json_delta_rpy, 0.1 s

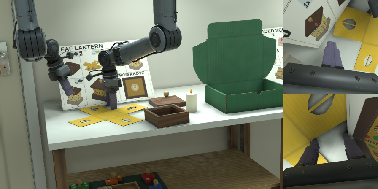R 324 -14 12, 0 0 -100, 95 30 1, 60. L 292 160 88, 18 -28 -94, -74 -67 5, 0. Base. Camera -1473 -186 481, 97 2 -23, 1 -100 -6

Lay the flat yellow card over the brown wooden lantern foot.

{"right": {"grip": 0.69}}
